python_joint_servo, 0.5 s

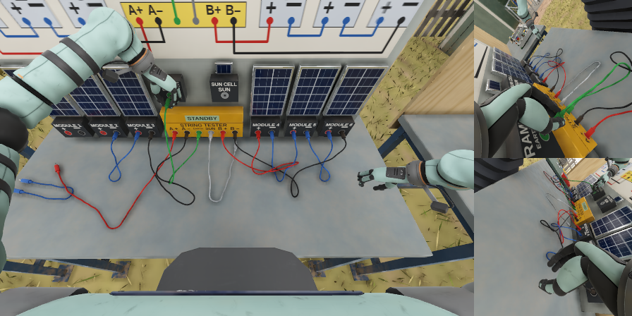R joints 25 95 -62 104 143 -32 -80, 348 -411 89, 13 -6 -99, 42 91 0, 26, tips 12 20 104, 18 58 105, 3 58 105. L joints 67 50 -49 75 127 -99 -29, 536 204 252, 10 20 -97, 3 98 20, 8, tips 13 -27 104, 17 -48 106, 3 -48 105. Torso joints 391. Base. Head 0 54. Camera 73 -1 632, 57 0 -82, 0 -100 0
right.servo_j([0.444, 1.653, -1.080, 1.818, 2.500, -0.563, -1.397])
right.gripper.move(0.026)
right.move_thumb(0.012, 0.020, 0.104)
right.move_index(0.018, 0.058, 0.105)
right.move_middle(0.003, 0.058, 0.105)
left.servo_j([1.173, 0.875, -0.862, 1.316, 2.212, -1.730, -0.499])
left.gripper.move(0.008)
left.move_thumb(0.013, -0.027, 0.104)
left.move_index(0.017, -0.048, 0.106)
left.move_middle(0.003, -0.048, 0.105)
torso.move(0.391)
base.move(0.000, 0.000, 0.000)
head.move(-0.001, 0.944)

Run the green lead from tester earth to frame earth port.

right.servo_j([0.444, 1.653, -1.079, 1.818, 2.501, -0.563, -1.397])
right.move_thumb(0.013, 0.020, 0.104)
left.servo_j([1.189, 0.854, -0.867, 1.271, 2.223, -1.748, -0.516])
left.gripper.move(0.000)
left.move_thumb(0.014, -0.046, 0.097)
left.move_index(0.016, -0.034, 0.100)
left.move_middle(0.004, -0.043, 0.103)
